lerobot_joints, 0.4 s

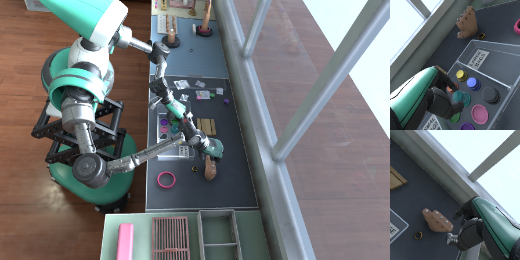R joints 78 72 -49 101 78 -71 11, 582 -338 926, 0 1 -100, 97 26 0, 20, tips 15 22 124, 15 71 125, 6 43 74, -10 40 66, -22 39 60. L joints 75 16 -75 114 31 -91 65, 451 -98 809, 0 -1 -100, -94 35 -1, 14, tips 15 -26 124, 15 -66 126, 7 -45 63, -10 -42 56, -22 -42 51. Torso joints 153. Base. Camera 401 -926 1827, 11 62 -78, 99 0 14
{"right_j1.pos": 78.0, "right_j2.pos": 71.8, "right_j3.pos": -49.2, "right_j4.pos": 101.3, "right_j5.pos": 78.4, "right_j6.pos": -70.5, "right_j7.pos": 11.4, "right_grip.pos": 21, "right_thumb_x.pos": 14.7, "right_thumb_y.pos": 22.2, "right_thumb_z.pos": 124.1, "right_index_x.pos": 15.2, "right_index_y.pos": 71.4, "right_index_z.pos": 125.2, "right_middle_x.pos": 6.4, "right_middle_y.pos": 42.9, "right_middle_z.pos": 73.8, "right_ring_x.pos": -10.2, "right_ring_y.pos": 40.5, "right_ring_z.pos": 65.9, "right_little_x.pos": -21.7, "right_little_y.pos": 38.9, "right_little_z.pos": 59.7, "left_j1.pos": 75.0, "left_j2.pos": 15.9, "left_j3.pos": -75.4, "left_j4.pos": 113.8, "left_j5.pos": 31.2, "left_j6.pos": -90.9, "left_j7.pos": 65.2, "left_grip.pos": 14, "left_thumb_x.pos": 15.0, "left_thumb_y.pos": -26.5, "left_thumb_z.pos": 124.1, "left_index_x.pos": 14.8, "left_index_y.pos": -66.0, "left_index_z.pos": 125.7, "left_middle_x.pos": 6.9, "left_middle_y.pos": -44.5, "left_middle_z.pos": 62.7, "left_ring_x.pos": -9.7, "left_ring_y.pos": -42.0, "left_ring_z.pos": 56.1, "left_little_x.pos": -21.8, "left_little_y.pos": -41.7, "left_little_z.pos": 50.9, "t1.pos": 153.4, "forward.pos": 0.0, "left.pos": 0.0, "turn_left.pos": 0.0}

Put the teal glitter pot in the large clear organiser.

{"right_j1.pos": 78.0, "right_j2.pos": 71.8, "right_j3.pos": -49.2, "right_j4.pos": 101.4, "right_j5.pos": 78.4, "right_j6.pos": -70.5, "right_j7.pos": 11.4, "right_grip.pos": 21, "right_thumb_x.pos": 14.8, "right_thumb_y.pos": 22.2, "right_thumb_z.pos": 124.1, "right_index_x.pos": 15.0, "right_index_y.pos": 70.7, "right_index_z.pos": 125.2, "right_middle_x.pos": 6.3, "right_middle_y.pos": 43.5, "right_middle_z.pos": 73.2, "right_ring_x.pos": -10.3, "right_ring_y.pos": 40.7, "right_ring_z.pos": 65.2, "right_little_x.pos": -21.2, "right_little_y.pos": 39.3, "right_little_z.pos": 59.4, "left_j1.pos": 73.6, "left_j2.pos": 16.2, "left_j3.pos": -76.7, "left_j4.pos": 113.3, "left_j5.pos": 29.5, "left_j6.pos": -89.4, "left_j7.pos": 65.5, "left_grip.pos": 0, "left_thumb_x.pos": 15.9, "left_thumb_y.pos": -38.8, "left_thumb_z.pos": 121.2, "left_index_x.pos": 17.0, "left_index_y.pos": -54.2, "left_index_z.pos": 122.6, "left_middle_x.pos": 6.9, "left_middle_y.pos": -44.1, "left_middle_z.pos": 63.4, "left_ring_x.pos": -9.8, "left_ring_y.pos": -42.2, "left_ring_z.pos": 56.0, "left_little_x.pos": -21.4, "left_little_y.pos": -41.7, "left_little_z.pos": 50.8, "t1.pos": 153.4, "forward.pos": 0.0, "left.pos": 0.0, "turn_left.pos": 0.0}
